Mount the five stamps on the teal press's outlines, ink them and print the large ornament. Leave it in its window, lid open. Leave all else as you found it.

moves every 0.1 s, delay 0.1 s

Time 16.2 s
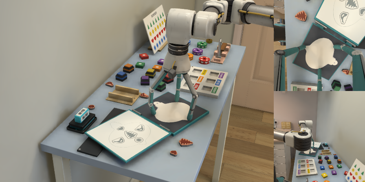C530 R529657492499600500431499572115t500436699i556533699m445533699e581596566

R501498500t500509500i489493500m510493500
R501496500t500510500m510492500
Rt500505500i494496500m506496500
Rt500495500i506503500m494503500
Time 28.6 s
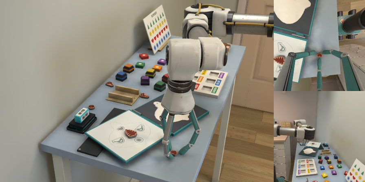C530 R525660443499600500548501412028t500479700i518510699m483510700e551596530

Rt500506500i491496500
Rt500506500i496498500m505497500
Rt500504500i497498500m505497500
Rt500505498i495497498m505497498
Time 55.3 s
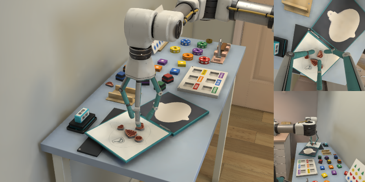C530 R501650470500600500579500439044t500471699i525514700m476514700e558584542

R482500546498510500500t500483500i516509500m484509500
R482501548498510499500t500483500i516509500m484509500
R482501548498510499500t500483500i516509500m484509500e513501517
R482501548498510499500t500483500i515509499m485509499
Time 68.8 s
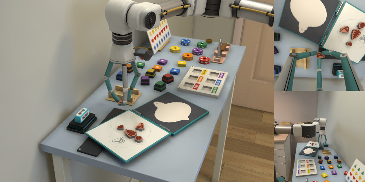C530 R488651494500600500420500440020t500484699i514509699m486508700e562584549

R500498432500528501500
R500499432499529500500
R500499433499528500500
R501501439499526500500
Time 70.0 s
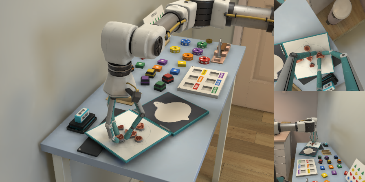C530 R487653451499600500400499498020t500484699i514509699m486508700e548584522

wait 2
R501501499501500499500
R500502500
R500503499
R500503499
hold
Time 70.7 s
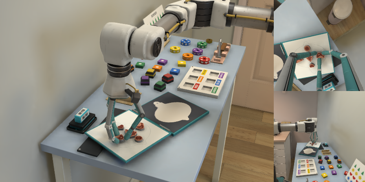C530 R487654451499600501400499497020t500484699i514509699m486508700e547584521

Rt500501500i498499500m503498499
Ri499500500m501499500
R501499499500500499500t500499500i501500500m499500500
Rt500499500i501501500m499501500
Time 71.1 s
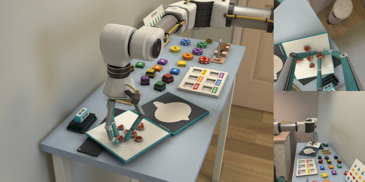C530 R487654451499600501400499498021t500484699i515509700m485508700e547584521

Rt500498500i502501500m498501500
Rt500497500i502502500m498502500
Ri502501500m497502500
Rt500498500m498501500
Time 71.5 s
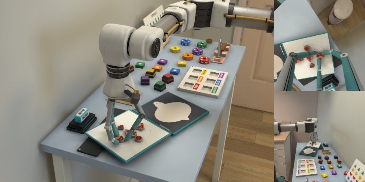C530 R488654451500600501400500497025t500481699i517510700m483509700e547584521

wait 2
R501495499
R501491499500500501500
R501489499499501505500
R501489499498501510500t500503500i498498500m503498500
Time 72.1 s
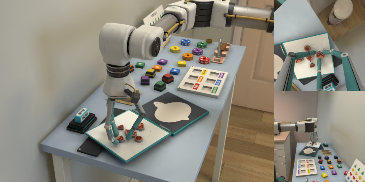C530 R488653451500600501400500497029t500479699i518510700m482510700e547584521

R502492499496500516500t500505500i496497500m505497500
R503494499495500521500t500505500i496497500m505497500
R503497499494500523500t500505500i495498500m505497500
R504498499494500524500t500505500i495498500m505497500
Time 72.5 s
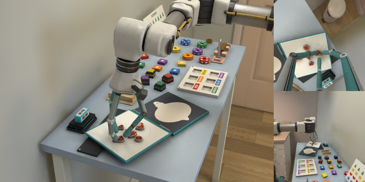C530 R487651451485599497401485498020t500484699i514508700m486508700e550584529

R504500499494499522500t500505500i495498500m505497500
R503501498494499520500t500505500i496497500m505497500
R502502498496499513500t500505500i496497500m505497500e511511518
R502504497498500507500t500505500i496497500m505497500
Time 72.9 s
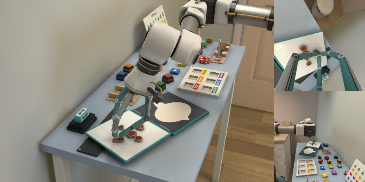C530 R486650451460591491409459500007t500490699i509505700m492505700e556588539

R501507498t500505500i495498500m505498500
R501510498t500501500i499500500m502499499
R500509499t500505498i493496497m508496497
R500505499t500505498m508495496
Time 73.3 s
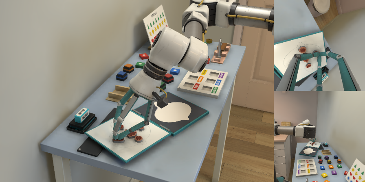C530 R486652451454588490411454501000t500494700i506504700m495503701e557590541

R500501499500500500500t500513495i482489492m519488491
R501496499t500522490i471483484m530481483
R513494501t500526488i466480480m535479479
R526493502t500519492i475485487m526485486
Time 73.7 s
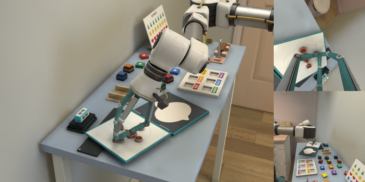C530 R486652451454588489411454501000t500496698i504503699m496503700e557591541

R537495504t500510496i486492493m515491492
R538499504t500501500i496498499m505497498e511500517
R528505503i496498498
R516508501
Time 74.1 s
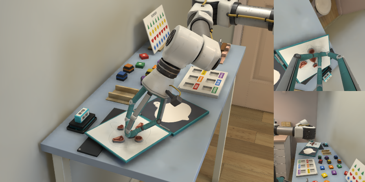C530 R496651452454588489412453501000t500496698i505503699m496504700e560591546

R506507499
Rt500502499
R501500499t500510495i483490492m517490491
R500496500t500519490i471483484m529483483
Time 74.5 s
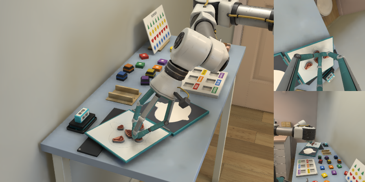C530 R499653452453588489412453501000t500497698i506505700m496505700e561592547

R495493505t500523488i467480480m534480479
R490492511t500515493i476486487m524486487
R486495515t500506498i486492494m514491494
R485500517t500498501i496498499m503497499
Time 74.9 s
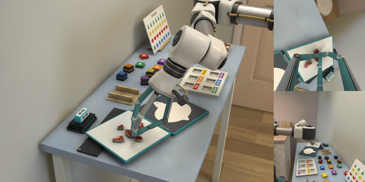C530 R498651454454588489411454501000t500498696i505504699m497505699e562591548

R489504512t500492502i502501501m498501501
R494507506t500496502i499500501
R498507501t500497501m500501500
hold
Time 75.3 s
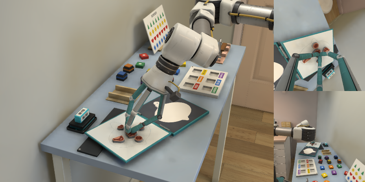C530 R494652459454588489411454501002t500492698i506504700m495505700e564591550

R499501500t500499501
R498496501m502500500
R492494506m500501500e503493504
R486493512t500500501i498500499
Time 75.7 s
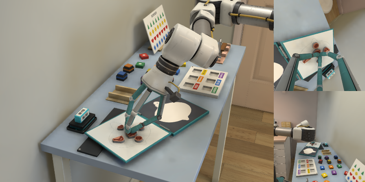C530 R494652459454588489411454501001t500494698i506504701m494505700e564592550

R481496517t500502500
R481499518t500503500i498500499
R486504513t500503501i498499500
R493507506t500507497i487493494m513493494
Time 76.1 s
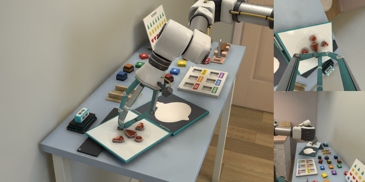C530 R489651464454588489411454501001t500494699i505505700m494506701e565590552

R497507501t500518491i474485486m526486486
Rt500520490i471483484m529484485
R500499499t500510496i482489492m518491493
R503494499t500501500i493496497m506497498
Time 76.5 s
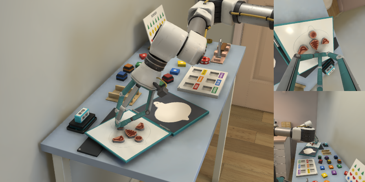C530 R487653466454588489411454501000t500498697i504504700m496505699e566591553

R515492500t500499501i495497498m505497499
R530492501m505497498
R541495502e516498518
R543500503t500502499e516500517
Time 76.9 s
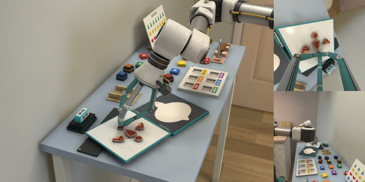C530 R491651466454588489411454501000t500495699i505504700m495505700e567591554

R531505502
R517508500
R506507499
hold
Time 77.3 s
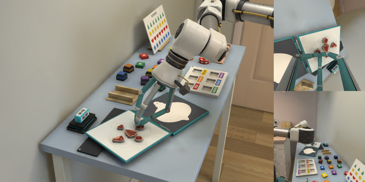C530 R502652467454588489412453501000t500495698i505504700m495505700e571591559

R501499499t500510496i483490492m516491492
R500495499t500519491i471483483m528484484
R500491499t500523489i466480479m533480480
R500489498i466480479m533480480
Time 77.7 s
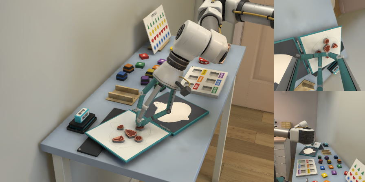C530 R502653467454588489411454501000t500498697i504504700m496505699e571591559

R501492498
Ri466479479m533479480
R500497499
R500498499t500522490
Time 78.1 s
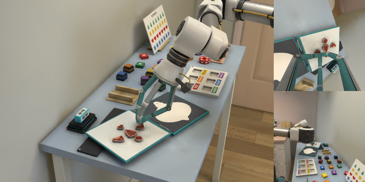C530 R502650467454588489411454501000t500499696i504504699m497505699e571590559

Rt500519492i469482483m529481484
Rt500510496i479488490m519487491
R498498499t500502500i490494496m509493497
R495495500500501499500t500498501i494497498m504496498
R484493503500504496500t500497501i497499499m502498499
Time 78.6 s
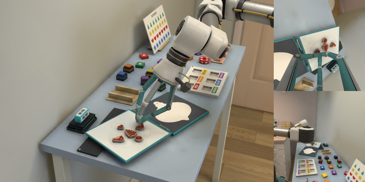C530 R502650467454588489411454501000t500497697i505504700m496504700e571590559

R467491507500508491500t500487501i507505500m492504500
R450492511500512487500t500477501i519512500m481511500e479485477
R437493514500515484500t500476501i522514500m478513500e473484467
R432494516500517483500t500486500i516509500m484509500e468485457
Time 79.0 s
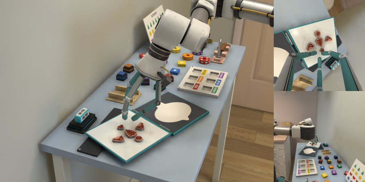C530 R491648470463593493407463510028t500478699i516511700m484511700e567587554

R430494516501518483500t500495500m494504500e465488447
R432496516502518485500i501500500m499500500e464490440
R437497515503517487500
R446500513503515489500t500501500i499499500
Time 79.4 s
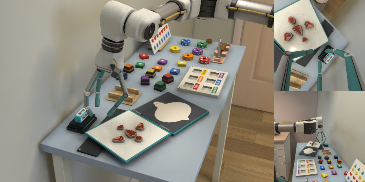C530 R469647477481598499406482528050t500469699i527517700m473517700e555582538

R461502510502511492500
R476503507502507495500m501499500
R489503504i499499500
R496501502501502500500
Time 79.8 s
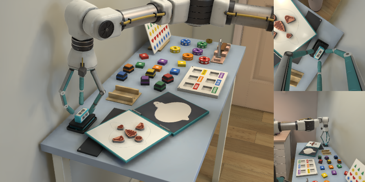C530 R457648480492600503408491539048t500470699i526516700m474516700e547581519

hold
R501499499
hold
hold
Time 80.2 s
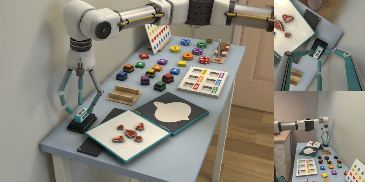C530 R456648481491600503409491540047t500470699i526516700m474516700e546581517

hold
R500503499
R500506498
R500512498
R501515498
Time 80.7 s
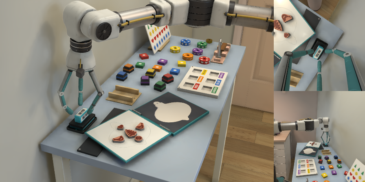C530 R456649481491600503409491540047t500470699i526516700m474516700e546582517

R501514499
R501509499
hold
hold
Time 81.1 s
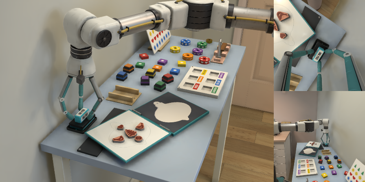C530 R456654481491600503409491540047t500470699i526516700m474516700e546585518

hold
Rt500505501i495496500m505497500
Rt500510501i490493500m510494500
Rt500511501m510494500
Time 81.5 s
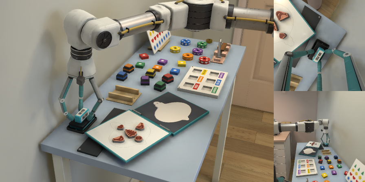C530 R456654481491600503409491540042t500472700i523514700m476514700e546585518

Rt500504499i494497499m505497499
Rt500507497i490494496m509494496
Rt500511495i485491494m514491494
Rt500512496i488492495m512492495
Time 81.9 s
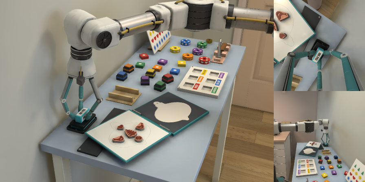C530 R456654481491600503409491540026t500478699i515510699m484510699e546585518

R501499499t500512497m509492497
Ri492491497
Rt500511497
hold
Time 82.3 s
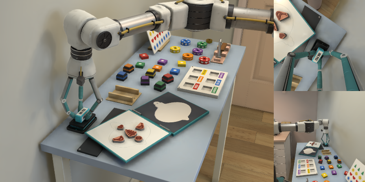C530 R456654481491600503409491540023t500479699i513509698m486510698e546585518

hold
R501496499i493490496m507491497
R501493499
R501487498
R504483497500501500500
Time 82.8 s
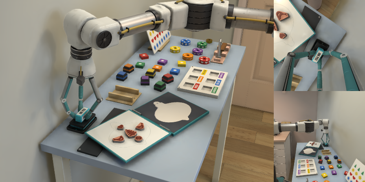C530 R456654481491600503409491540023t500479699i514509698m486509698e546585518

R513481494500504500500e503488507
R525482491500507499500i494490497m506491497
R540485486499512498500
R553488481498516497500
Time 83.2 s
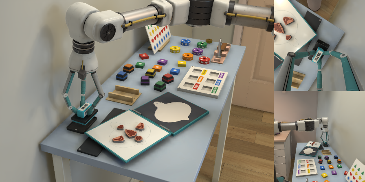C530 R459648479491600504410491544023t500479699i514508698m486509698e547581520

R560489478497518496500e513496531
R563490477497519496500e513495528
R560493478497518495500i495490498m505491498e511494522
R553496481498516496500e509498518
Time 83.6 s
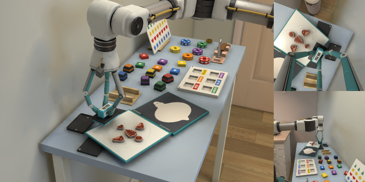C530 R477645473495600502420495560023t500478699i514508698m486509698e552579531

R539500486499512496500
R524503490
R512502494500504498500
hold
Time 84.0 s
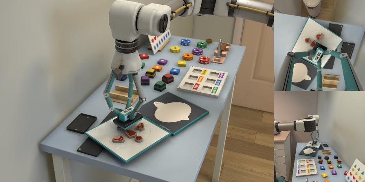C530 R492645468499600501430498571023t500478699i514508699m486509699e554578535

R502500498i495490497m504490497
hold
hold
hold
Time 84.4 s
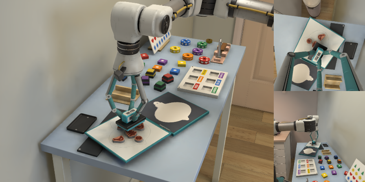C530 R493645467500600501431499573024t500478699i514507699m486508698e554579535

hold
R500502500499500500500
R499505500499501500500
R499509500
R500510500
